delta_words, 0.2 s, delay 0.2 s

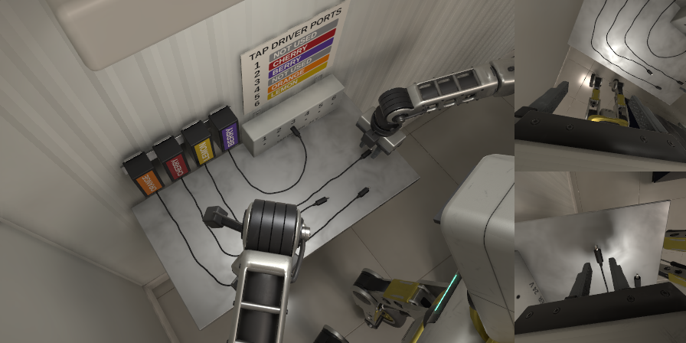R 302 918 466, 0 100 0, 63 0 -77, 32. L 18 642 117, 0 100 0, 63 0 78, 110. Base. Camera 967, 0 92 40, 100 0 0

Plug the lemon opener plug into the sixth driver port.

R right 1 down 3 away 1 tipaway 0 L right 0
